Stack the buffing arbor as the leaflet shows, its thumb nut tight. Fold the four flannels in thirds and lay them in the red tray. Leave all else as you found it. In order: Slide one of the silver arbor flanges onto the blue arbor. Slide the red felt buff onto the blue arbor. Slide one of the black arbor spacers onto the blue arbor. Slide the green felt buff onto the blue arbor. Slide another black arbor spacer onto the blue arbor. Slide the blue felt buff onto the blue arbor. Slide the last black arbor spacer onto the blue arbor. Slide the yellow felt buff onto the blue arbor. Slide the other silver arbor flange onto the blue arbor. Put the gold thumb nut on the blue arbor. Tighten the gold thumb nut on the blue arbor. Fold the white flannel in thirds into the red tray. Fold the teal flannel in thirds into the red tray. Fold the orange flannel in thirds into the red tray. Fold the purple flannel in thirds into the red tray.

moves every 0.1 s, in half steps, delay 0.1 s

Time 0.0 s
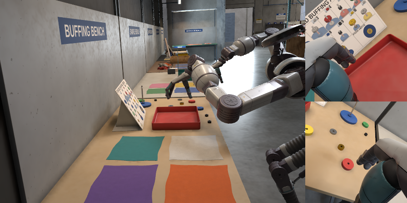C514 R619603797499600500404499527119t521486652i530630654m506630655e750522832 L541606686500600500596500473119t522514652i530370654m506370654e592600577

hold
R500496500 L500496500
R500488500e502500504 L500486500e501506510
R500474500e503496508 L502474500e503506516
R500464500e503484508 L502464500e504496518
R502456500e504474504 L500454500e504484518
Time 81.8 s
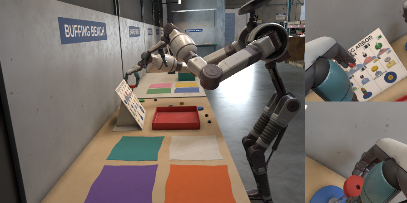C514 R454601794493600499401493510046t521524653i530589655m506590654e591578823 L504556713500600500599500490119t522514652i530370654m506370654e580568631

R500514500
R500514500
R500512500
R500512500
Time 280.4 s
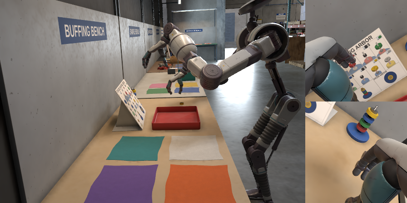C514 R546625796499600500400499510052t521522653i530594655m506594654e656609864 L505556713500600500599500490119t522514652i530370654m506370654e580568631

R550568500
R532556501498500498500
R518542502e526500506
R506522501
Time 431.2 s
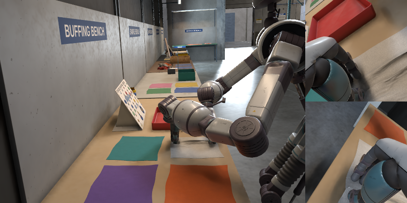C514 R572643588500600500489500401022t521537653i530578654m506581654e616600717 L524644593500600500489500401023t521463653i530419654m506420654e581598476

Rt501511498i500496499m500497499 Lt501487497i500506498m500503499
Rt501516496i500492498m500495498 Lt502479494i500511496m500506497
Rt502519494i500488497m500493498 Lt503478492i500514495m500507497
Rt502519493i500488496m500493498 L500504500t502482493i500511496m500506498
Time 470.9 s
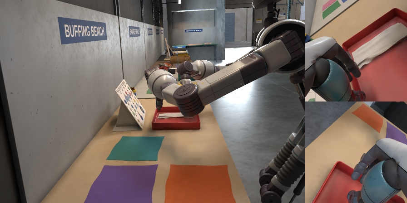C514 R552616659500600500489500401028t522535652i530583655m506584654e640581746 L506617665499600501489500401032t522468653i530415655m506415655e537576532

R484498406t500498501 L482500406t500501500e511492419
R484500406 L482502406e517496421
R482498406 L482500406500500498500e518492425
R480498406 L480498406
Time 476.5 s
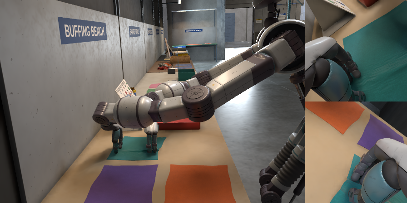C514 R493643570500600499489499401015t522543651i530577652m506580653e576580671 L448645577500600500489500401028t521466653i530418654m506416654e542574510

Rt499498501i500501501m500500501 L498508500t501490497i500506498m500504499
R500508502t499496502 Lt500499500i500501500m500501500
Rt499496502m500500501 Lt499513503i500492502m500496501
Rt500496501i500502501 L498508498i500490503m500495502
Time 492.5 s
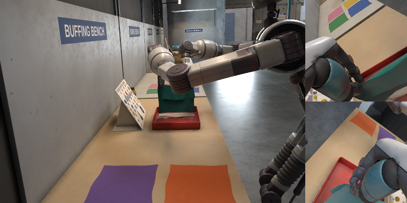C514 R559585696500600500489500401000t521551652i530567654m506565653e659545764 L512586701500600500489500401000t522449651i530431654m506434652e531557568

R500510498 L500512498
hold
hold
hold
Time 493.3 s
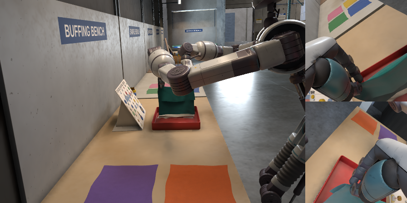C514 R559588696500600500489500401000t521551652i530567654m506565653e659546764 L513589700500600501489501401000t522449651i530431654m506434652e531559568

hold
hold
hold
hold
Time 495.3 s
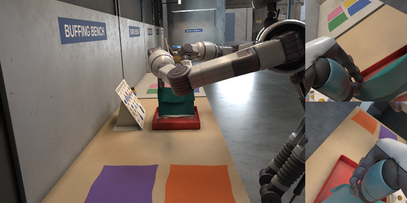C514 R558589696500600500489500401000t521551652i530567654m506565653e659547764 L512590701500600501489501401000t522449651i530431654m506434652e532560568

R495526514 L495526512
R498526518 L497528516
R500524522 L500528522
R502522524 L502526524
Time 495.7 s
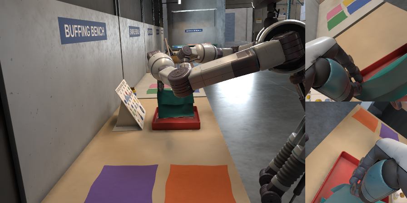C514 R557594699500600500489500401000t521551652i530567654m506565653e659548764 L511595704500600501489501401000t522449651i530431654m506434652e533562570

R504524526 L504524526
R504524526 L504522526
R502522526 L502522524
R502522524 L502522526
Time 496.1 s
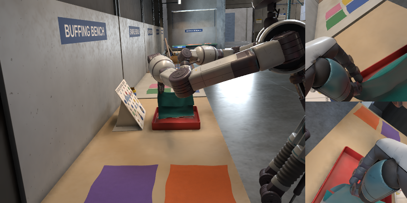C514 R558599704500600500489500401000t521551652i530567654m506565653e662549764 L512600709500600500489500401000t522449651i530431654m506434652e534563575

R504522524 L502522526
R504522524 L504522526500500502500
R504522526 L504522526
R504524524 L502522524
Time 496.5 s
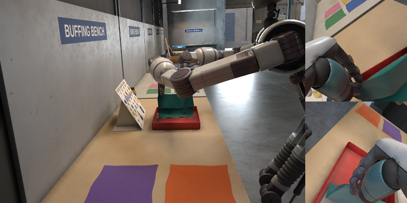C514 R558604710500600500489500401000t521551652i530567654m506565653e664550764 L513605715500600500489500401000t522449651i530431654m506434652e537565582

R502524524e506496501 L502522524e508498525
R502522524 L504522526e508498525
R502520524 L502522526
R506526525 L504526526
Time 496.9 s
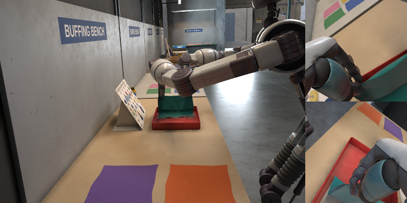C514 R559608715500600500489500401000t521551652i530567654m506565653e666550764 L513609720500600500489500401000t522449651i530431654m506434652e538565586

R504522526 L504522526
R502520526 L502520524
R502520522 L504520522
R502518518 L500518520
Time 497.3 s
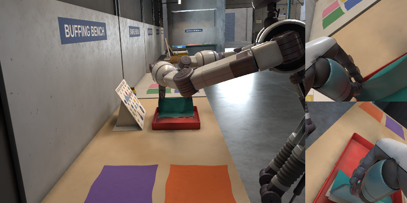C514 R559613720500600500489500401000t521551652i530567654m506565653e667551764 L514614725500600500489500401000t522449651i530431654m506434652e541566591

R503514514 L501514516
R501510510 L501508510
R501504506 L500504504
hold
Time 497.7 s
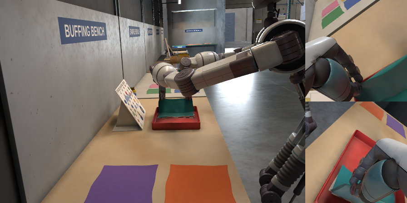C514 R560616723500600500489500401000t521551652i530567654m506565653e668552764 L514617728500600500489500401000t522449651i530431654m506434652e543567595

hold
hold
hold
hold
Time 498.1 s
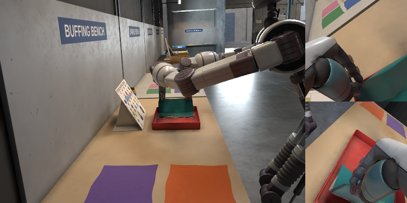C514 R560616723500600500489500401000t521551652i530567654m506565653e668552764 L514617728500600500489500401000t522449651i530431654m506434652e543567595

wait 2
R498500496 L500500498
R499502494 L501500494
R499504490 L499502490
R499506486 L497504484
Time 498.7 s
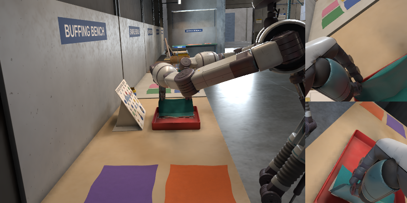C514 R560616722500600500489500401000t521551652i530567654m506565653e667552764 L514617727500600500489500401000t522449651i530431654m506434652e543567595

R500508482 L498506482
R498510482 L498508480
R498510482 L498508482
R498512480 L498510482
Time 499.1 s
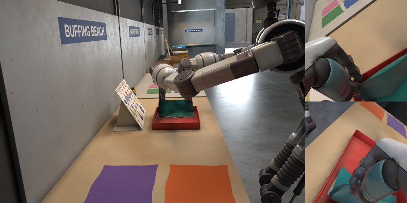C514 R559618718500600500489500401000t521551652i530567654m506565653e666553763 L513618723499600500489500401000t522449651i530431654m506434652e542569590

R498512480 L498512482
R500512482 L500512480
R499512484 L500512482
R499512484 L498512482
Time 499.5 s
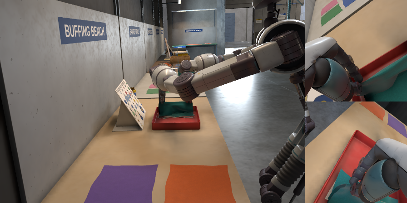C514 R559620714500600500489500401000t521551652i530567654m506565653e665555763 L513621719499600501489500401000t522449651i530431654m506434652e541571586

R498514482 L498514482498500498500
R497514484e492500499 L498512482
R497514484 L499514484e496504482
R497512484 L497514484
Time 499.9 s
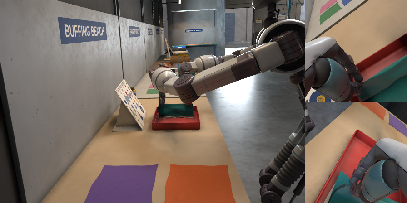C514 R558623711500600500489500401000t521551652i530567654m506565653e664556763 L513624715500600500489500401000t522449651i530431654m506434652e540573583

R500514482 L497514484
R499514484 L499516484
R499514484 L499518484
R497514486 L497516484
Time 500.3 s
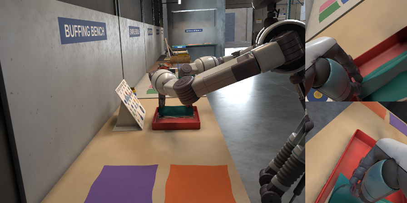C514 R558626708500600500489500401000t521551652i530567654m506565653e663557762 L513626712500600500489500401000t522449651i530431654m506434652e540574580

R497516486 L497516484
R499516486 L497516484
R499516486 L499516486
R499516486 L499516486
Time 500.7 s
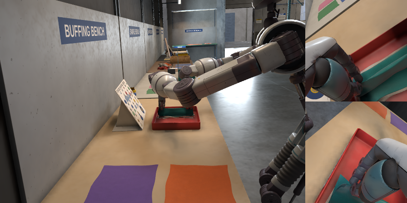C514 R558629704500600500489500401000t521551652i530567654m506565653e662559761 L512630709500600500489500401000t522449651i530431654m506434652e540577576

R499518486 L499516486
R499518486 L497518486
R499516486 L497516486
R499516486 L499516486
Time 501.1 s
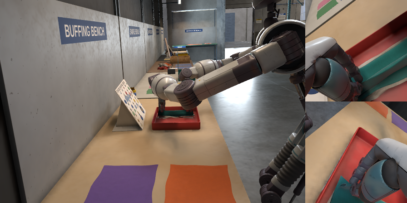C514 R558633701500600500489500401000t521551652i530567654m506565653e661561761 L512634706500600500489500401000t522449651i530431654m506434652e541579573

R499514488 L499514488
R499514490 L499514490
R499510492 L499512492
R501508494 L501508494
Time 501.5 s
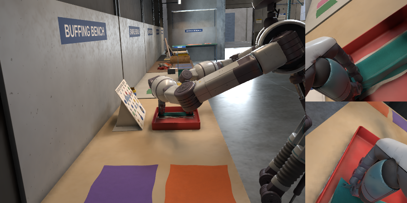C514 R557636699500600500489500401000t521551652i530567654m506565653e660563760 L511636704500600500489500401000t522449651i530431654m506434652e541580571

L500504496
hold
hold
hold
R498504498 L498502500
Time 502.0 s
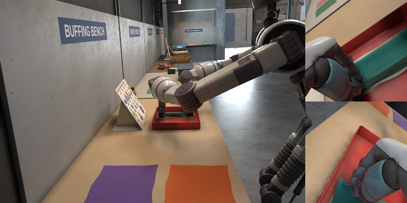C514 R557636699500600500489500401000t521551652i530567654m506565653e660563760 L511637703500600500489500401000t522449651i530431654m506434652e541581571

R498506496 L498506500t502488496
R500506496500498500500t501508497i500493497m500501499 L500506500t501493498i499506498m500499501
Rt500501499i500498499m500502500 Lt500501500i499501499m500496501
R500502498t500492501i500505500m499508501 L500500500t500511502i500494501m500491502
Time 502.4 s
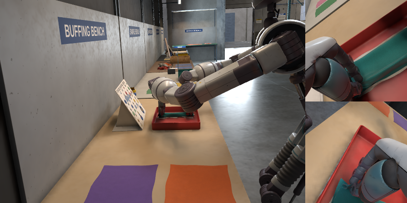C514 R557637698500600500489500401000t521551652i530568654m506566653e659563760 L511638703500600500489500401000t521449651i530430654m506432653e541581571

R498500496t500494502i500503501m499505502 L498500496t500508502i500497501m500495502
R499500492t501491501i500506500m500506501 L499500492t500509502i500494501m500495501
R497498488t500496500i500503500m500502500 L499498488t500503500i500499500m500499500
R499496484t500495500i500505500m500505500 L499496484t500505500i500496500m500496500
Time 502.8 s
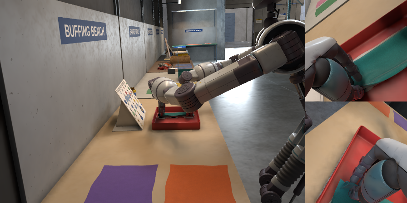C514 R557637697500600500489500401009t521543653i530573654m506573654e659564759 L511638702500600500489500401012t521458653i530426655m506426655e541581570

R500494482t500499500i500501500m500501500 L499494484t500501500i500499500m500499500
R497492484t500496500i500504500m500504500e494492501 L499492484t500503500i500497500m500497500e494494479
R497488484t500498500i500501500m500501500 L497490484t500501500i500499500m500499500e494492479
R497480484t500495500i500505500m500505500 L496482482t500504500i500496500m500495500e492490479
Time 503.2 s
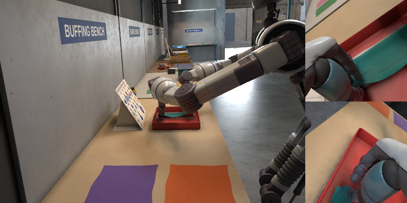C514 R556635693500600500489500401018t521539653i530577654m506577654e657563759 L511636698500600500489500401018t521461653i530423655m506423654e540580566

R500474482t500493500i500507500m500507500 L499474484t500507500i500493500m500493500
R500464482t500493500i500507500m500507500 L500464482500500500500
R498456482 L500454482m500496500
R496448480 L496446480
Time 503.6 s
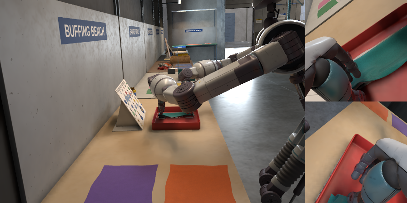C514 R556628689500600500489500401032t521532653i530584654m506584654e656561760 L510629694500600500489500401032t521468653i530416655m506416654e538578561

R496442478 L498444478
R498444480 L496446478
R498452480 L498452480
R497462484 L499462486
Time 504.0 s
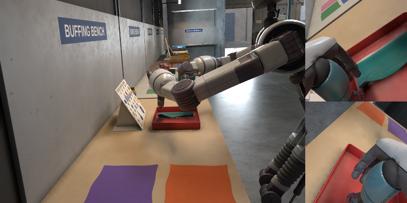C514 R556617685500600500489500401033t521531653i530584654m506584654e654559760 L510618690500600500489500401032t521468653i530416655m506415654e536574557

R499472490 L499472490e493482487
R498486496 L501484494
hold
R500502500
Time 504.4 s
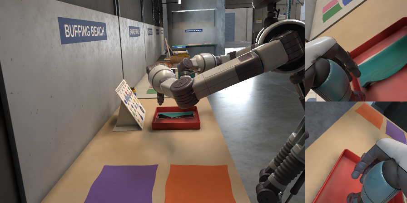C514 R555613683500600500490500401033t521531653i530584654m506584654e653558760 L510614688500600500489500401032t521468653i530416655m506415654e534572555

hold
hold
B499503500
B498509501
B497516501
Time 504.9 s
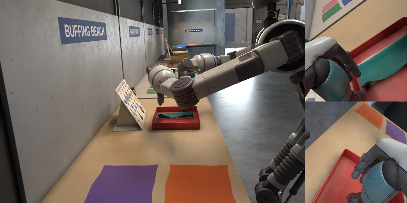C514 R556614683500600500490500401033t521531653i530584654m506584654e653558759 L510614688500600500489500401032t521468653i530416655m506415654e534572554

B495522501
R499498494 B494527501
B493531502
L500500500 B492534502
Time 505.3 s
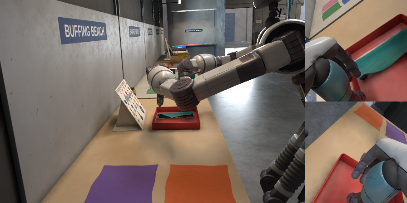C514 R554614674500600500490500401033t521531653i530584654m506584654e652558751 L508614679500600500489500401032t521468653i530416655m506415654e534572546

B492536502
B492536502
B492536503
B492535503
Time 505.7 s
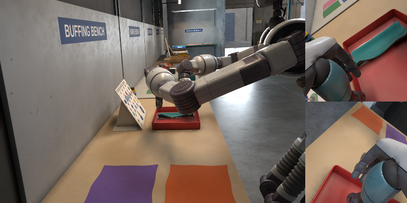C514 R552613659500600500490500400033t521531653i530584654m506584654e649558736 L506614663500600500490500401032t521468653i530416655m506415654e532572531

B492532502
B493528501
B495523501
B496518501
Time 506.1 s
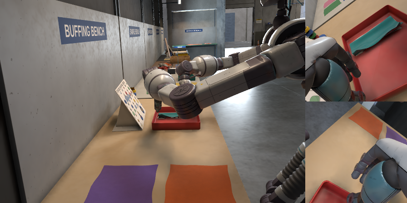C514 R550613642500600500491500400033t521531653i530584654m506584654e646558720 L504614647500600500491500400032t521468653i530416655m506415654e531572513

B497512501
hold
hold
hold
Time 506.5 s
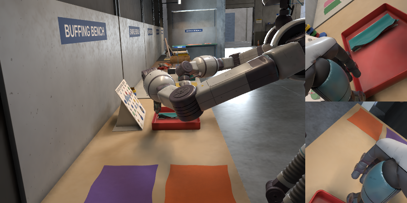C514 R549613638500600500491500400033t521531653i530584654m506584654e646558716 L503614642500600500491500400032t521468653i530416655m506415654e531572510

hold
hold
hold
hold
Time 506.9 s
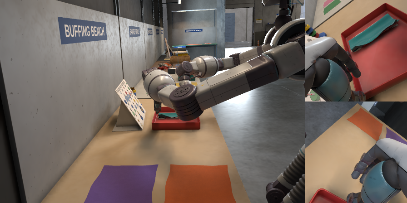C514 R549614639500600500491500400033t521531653i530584654m506584654e646558717 L504614643500600500491500400032t521468653i530416655m506415654e531572510

hold
hold
R501500488 L501500488
R503500470 L503500470
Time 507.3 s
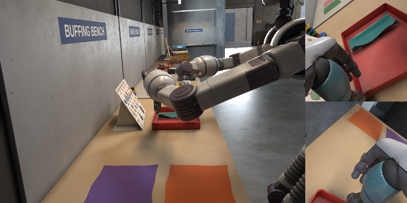C514 R549613638500600500491500400033t521531653i530584654m506584654e646558717 L504614643500600500491500400032t521468653i530416655m506415654e531572510

R504502448 L504502448
R506502432 L506502432
R509502416 L505502418
R510502408e461514483 L508504410
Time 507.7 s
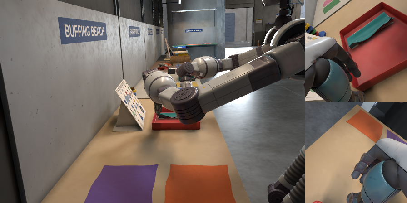C514 R550614627500600500491500400033t521531653i530584654m506584654e640561714 L505614631500600500491500400032t521468653i530416655m506415654e532574496

R510504403e458514480 L510506407
R510502403e454518478 L508504404
R510502405e452522474 L508504404
R510504405e450524472 L508504404
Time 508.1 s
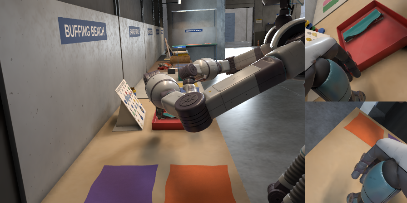C514 R552614610500600500491500400033t521531653i530584654m506584654e633563711 L506615615499600500491500400032t521468653i530416655m506415654e534574482

R510502405498502502500e449522468 L508500406
R510502403e447524463 L510506405500502498500e528488412
R510502405e445524459 L508504404
R510502405e442524455 L506502404
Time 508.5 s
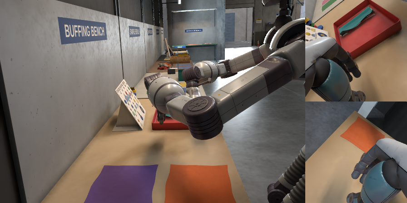C514 R554615587500600500490500400033t521531653i530584654m506584654e619569702 L508616592500600501490501400032t521468653i530416655m506415654e541572458

R510506405e442526451 L508506404
R510502403e440524447 L508504406
R510500403 L508502406
R512504403 L510504405
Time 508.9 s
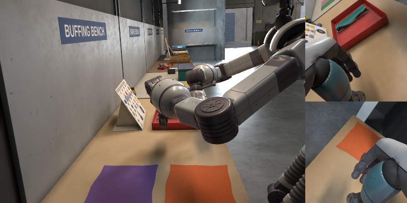C514 R556616570500600500490500400033t521531653i530584654m506584654e609573694 L509616575500600501490501400032t521468653i530416655m506415654e547570445

R510504405 L510502405
R508502404 L508504404
R510502405 L508504404
R510504405e450518428 L508504404
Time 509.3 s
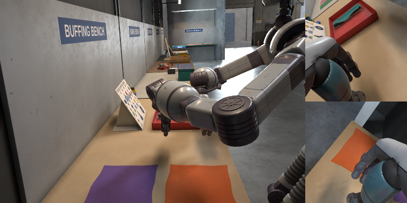C514 R558616547500600500491500400033t521531653i530584654m506584654e595579676 L512617553500600501490501400032t521468653i530416655m506415654e559564425

R510506405498502502500e452518426 L510508407
R510508405 L508510406
R512514405 L510516407e551458442
R508516406 L508516406500502500500e551450446
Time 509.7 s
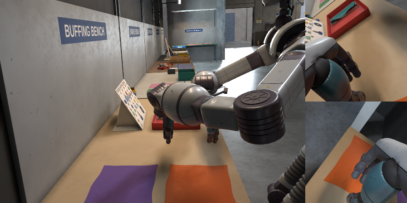C514 R561618527500600499490499401033t521531653i530584654m506584654e585584660 L513619533500600501490501400032t521468653i530416655m506415654e570556412

R510522407 L508522406e550454452
R510528408 L508530410e550464458
R511540415 L509542416
R508554426 L508554426
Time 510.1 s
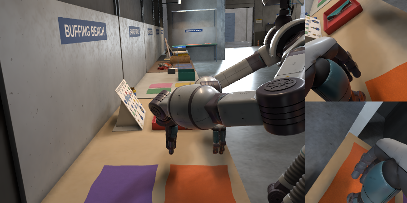C514 R562622510500600499490499401033t521531653i530584654m506584654e580587647 L515623516500600501489501401032t521468653i530416655m506415654e578549405

R506564448 L506564448
R505566470 L502564472
R501554490 L499554490500500500500
R500540498 L500538498
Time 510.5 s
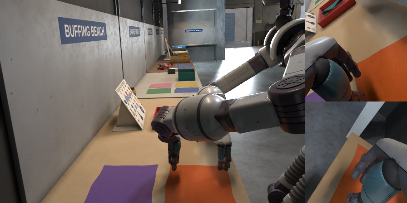C514 R564636498500600499490499401033t521531653i530584654m506584654e582595635 L516637505500600501489501401032t521468653i530416655m506415654e583549402

R500520502 L500520500
hold
R500500500
hold
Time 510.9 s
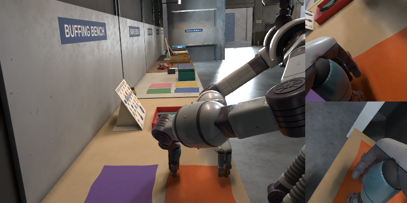C514 R564640498500600499490499401033t521531653i530584654m506584654e583596636 L516641505500600501489501401032t521468653i530416655m506415654e583550402

hold
hold
R500504502 L502506500
R502516504 L508516501
R502520504 L508520501
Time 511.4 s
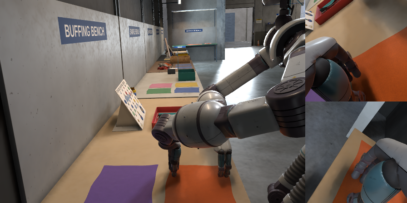C514 R564640498500600499490499401033t521531653i530584654m506584654e583597636 L516641505500600501489501401032t521468653i530416655m506415654e583550402

R502516502 L504514502
R500508500 L500508500
R500508500 L502508500
R500508500 L502506498
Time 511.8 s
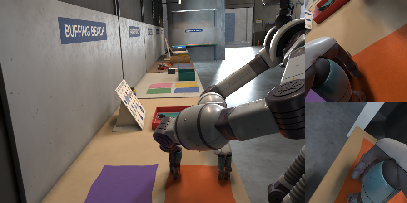C514 R564643498500600499490499401033t521531653i530584654m506584654e585598636 L517644505500600501489501401032t521468653i530416655m506415654e583551403

R500508500 L500506500
R500510500 L500508500
Lt501501500i500499500
R500508500t501500500
